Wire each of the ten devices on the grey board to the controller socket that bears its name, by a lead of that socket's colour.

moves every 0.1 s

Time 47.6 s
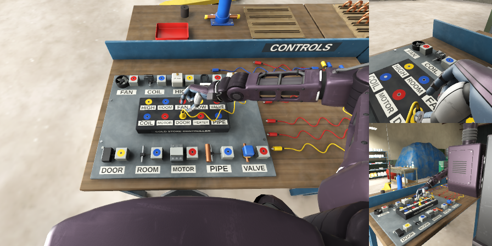C562 R498621330448580471451499587016t513519604i513560605m505536563r492534555l482533550e586558293 E500562

R520466505513497500500
R536476508524494499500
R544487510531494498500
R543495509534496497500
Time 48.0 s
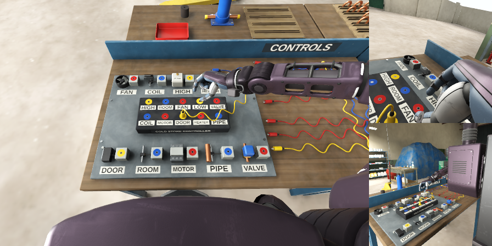C562 R511610334450586493446475580016t513519604i513560605m505536563r492534555l482533550e596551285 E500562

R539499508534498495500
R536500507533500493500
R533501507531502491500
R532501507528505490500
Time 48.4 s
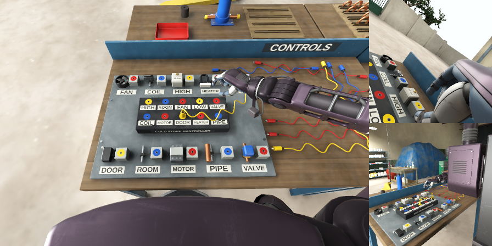C562 R527610339459585533441447561016t513519604i513560605m505536563r492534555l482533550e604565267 E500562

R532501508526507486500
R535501509525509482500
R537502511522511478500
R538503512518513474500
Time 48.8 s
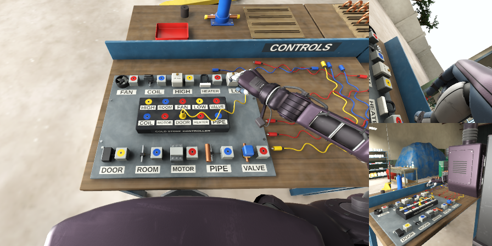C562 R542610343484575564433444549016t513519604i513560605m505536563r492534555l482533550e605577253 E500562

R538503513512514470500
R537505513506513469500
R536508514500510468500
R537512515495507468500
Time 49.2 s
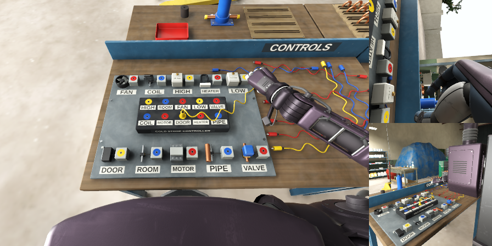C562 R560612349527565571423471556016t513519604i513560605m505536563r492534555l482533550e605577253 E500562

R535514513493505474500
R530516511493503481500
R522514508495502489500
R515511505
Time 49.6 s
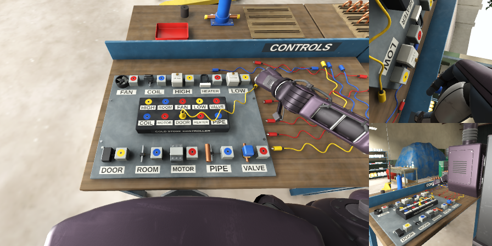C562 R574618353549560563421499561016t513519604i513560605m505536563r492534555l482533550e605574257 E500562

R508506502
R502502500
hold
hold
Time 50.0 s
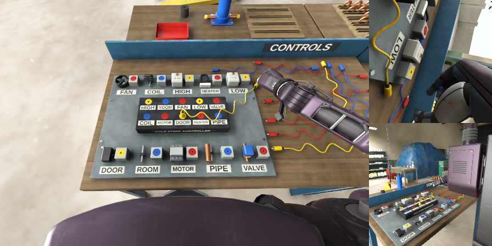C562 R576620354549560563421500562016t513519604i513560605m505536563r492534555l482533550e605574257 E500562

R501497510
R504497519499500501500
R507505526493501506500
R507516527487502510500
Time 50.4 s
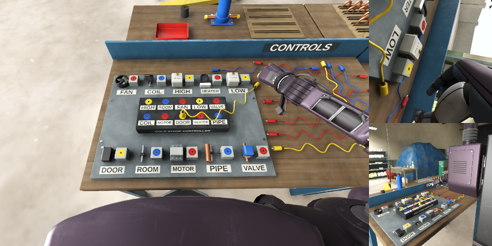C562 R578621360548564560422500562016t513519604i513560605m505536563r492534555l482533550e603574263 E500562

R506524524485503511500
R504527517487503510500
R502524510493502506500
R501518505
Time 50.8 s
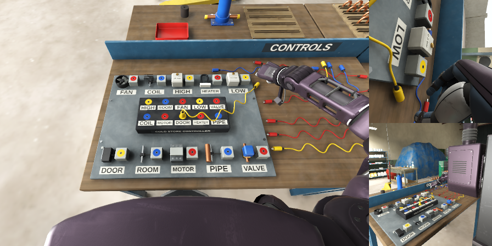C562 R580632367540579546424500565016t513519604i513560605m505536563r492534555l482533550e598573273 E500562

R500510502
hold
R498500499
hold
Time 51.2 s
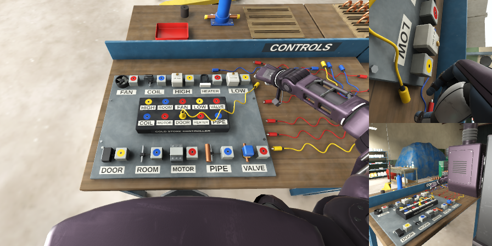C562 R580634368540579546424500565016t513519604i513560605m505536563r492534555l482533550e597574274 E500562

hold
R497505503t500503500i500497500
R495512507500500501500t500505499m500501499
R494516509t500502500m500501500
